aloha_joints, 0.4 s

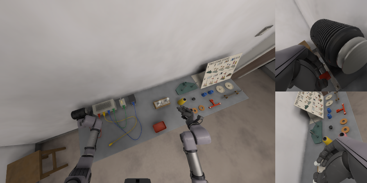R joints -30 15 133 0 -55 120, 390 -307 285, 73 53 -43, 27 -80 -53, 22, tips 15 28 124, 22 66 125, 5 65 125, -11 40 66, -27 38 59. L joints -10 12 82 -28 -74 117, 331 467 57, 19 4 -98, 23 -97 0, 11, tips 14 -33 124, 22 -59 125, 5 -58 124, -12 -43 56, -28 -40 51. Torso joints 628. Base. Head 0 65. Camera 220 0 938, 42 0 -91, 0 -100 0
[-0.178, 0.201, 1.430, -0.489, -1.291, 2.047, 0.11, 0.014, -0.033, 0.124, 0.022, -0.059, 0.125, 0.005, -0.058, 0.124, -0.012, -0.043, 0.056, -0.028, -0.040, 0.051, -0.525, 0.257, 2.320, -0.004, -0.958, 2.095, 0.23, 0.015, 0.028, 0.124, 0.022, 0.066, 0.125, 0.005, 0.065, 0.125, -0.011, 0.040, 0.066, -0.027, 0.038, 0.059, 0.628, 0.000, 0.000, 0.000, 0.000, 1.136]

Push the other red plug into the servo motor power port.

[-0.132, 0.199, 1.396, -0.491, -1.285, 2.033, 0.00, 0.020, -0.066, 0.108, 0.021, -0.043, 0.118, 0.005, -0.041, 0.115, -0.012, -0.042, 0.056, -0.027, -0.040, 0.051, -0.515, 0.257, 2.317, -0.002, -0.962, 2.093, 0.23, 0.015, 0.028, 0.124, 0.022, 0.066, 0.125, 0.005, 0.065, 0.125, -0.012, 0.040, 0.065, -0.027, 0.038, 0.059, 0.627, 0.000, 0.000, 0.000, -0.001, 1.135]
